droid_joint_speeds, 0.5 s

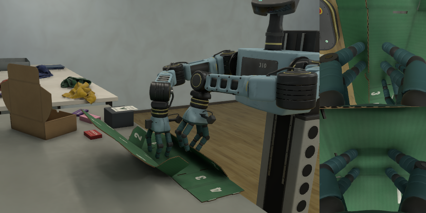R joints 79 14 -87 75 -101 87 148, 514 -26 797, 1 0 -100, -4 100 0, 47, tips 19 -31 130, 19 32 130, -19 30 131, -19 -32 131. L joints 89 33 -94 112 -103 85 83, 440 74 846, 19 1 -98, 98 6 19, 26, tips 19 22 131, 19 -20 131, -19 -20 131, -19 22 131. Torso joints 599. Base. Camera 914 884 1210, -39 -89 -24, -92 40 2

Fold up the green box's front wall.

[-0.01, 0.00, 0.00, 0.00, 0.00, -0.01, 0.00, 0.56, 0.000, 0.000, 0.000, 0.000, 0.000, 0.000, 0.000, 0.000, 0.000, 0.000, 0.000, 0.000, 0.06, 0.00, -0.19, 0.65, -0.54, 0.15, 0.68, 0.75, 0.000, 0.000, 0.000, 0.000, -0.004, 0.000, 0.000, -0.004, 0.000, 0.000, 0.000, 0.000, 0.004, 0.000, 0.000, 0.000]
